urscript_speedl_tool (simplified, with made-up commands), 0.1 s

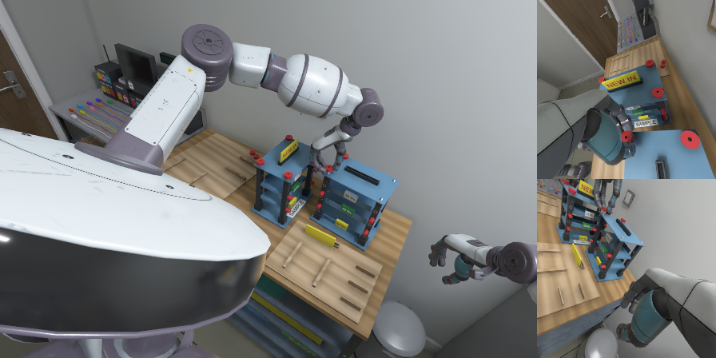R 522 694 415, 0 100 1, -3 -1 100, 31, tips 22 32 153, 33 84 154, 9 83 154. L 239 614 751, 24 97 -5, 95 -25 -21, 19, tips 21 -36 153, 34 -76 154, 9 -76 154. Base. Camera 890, 3 67 74, 100 -5 0

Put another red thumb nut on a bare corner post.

right: speedl(in_tool([0.000, 0.000, 0.000, 0.00, 0.00, 0.00]), a=5)
right: rq_move(189)
right: set_thumb([0.000, 0.000, 0.000])
right: set_index([0.000, 0.000, 0.000])
right: set_middle([0.000, 0.000, 0.000])
left: speedl(in_tool([0.002, 0.004, 0.013, -0.03, 0.02, 0.01]), a=5)
left: rq_move(245)
left: set_thumb([0.000, 0.000, 0.000])
left: set_index([0.000, 0.000, 0.000])
left: set_middle([0.000, 0.000, 0.000])
set_base([0.000, 0.000, 0.00])
